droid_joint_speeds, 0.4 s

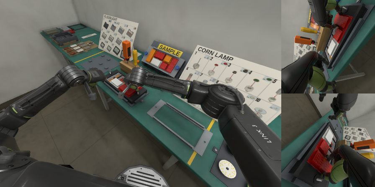R joints 79 -3 -90 76 43 -62 24, 542 155 46, 34 -21 -92, 55 84 2, 20, tips 14 21 124, 15 68 125, 6 45 63, -10 43 56, -22 42 51. L joints 27 63 -24 120 39 -70 -4, 498 357 81, 31 46 -83, -84 55 -1, 36, tips 15 -12 124, 15 -81 126, 6 -44 74, -10 -40 66, -21 -39 60. Torso joints 346. Base. Head 12 48. Camera 99 19 509, 65 14 -74, 21 -98 0

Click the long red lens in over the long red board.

[0.02, 0.01, 0.02, 0.02, 0.04, -0.03, -0.02, 0.95, -0.003, -0.001, 0.001, 0.001, -0.004, 0.000, 0.000, 0.000, 0.000, 0.000, 0.000, 0.000, 0.000, 0.000, 0.000, 0.00, 0.01, 0.00, 0.01, 0.00, 0.00, 0.01, 0.63, 0.000, 0.000, 0.000, 0.000, 0.000, 0.000, 0.000, 0.000, 0.000, 0.000, 0.000, 0.000, 0.000, 0.000, 0.000, 0.000, 0.000, 0.000, 0.000, 0.00, 0.00]
